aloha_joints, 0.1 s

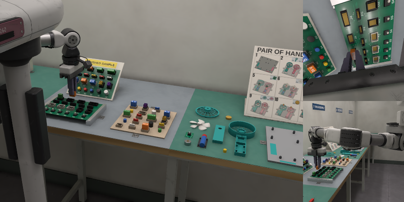R joints -57 98 89 104 82 90 46, 735 44 869, -1 0 -100, -100 4 1, 12. Torso joints 562. Camera -449 -550 1427, 89 19 -41, 23 -97 5
[-0.998, 1.706, 1.549, 1.810, 1.432, 1.566, 0.801, 0.11, 0.562]

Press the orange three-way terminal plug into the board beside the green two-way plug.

[-1.016, 1.699, 1.560, 1.810, 1.444, 1.559, 0.820, 0.00, 0.562]
